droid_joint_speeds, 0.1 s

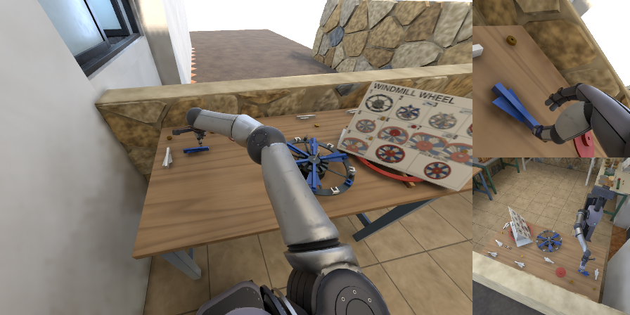R joints 106 16 53 50 -86 -51 54, 708 -133 65, 0 0 -100, 96 -28 0, 36, tips 13 15 105, 20 64 105, 5 64 105, -9 33 55. Torso joints 681. Base. Head -26 46. Camera 124 -36 536, 63 -30 -72, -43 -90 0

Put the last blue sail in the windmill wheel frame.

[-0.11, 0.01, -0.13, 0.06, -0.07, 0.19, 0.16, 0.67, 0.000, 0.000, 0.000, 0.000, 0.000, 0.000, 0.000, 0.000, 0.000, 0.000, 0.000, 0.000, 0.001, 0.000, 0.000, 0.00, 0.00, 0.00]
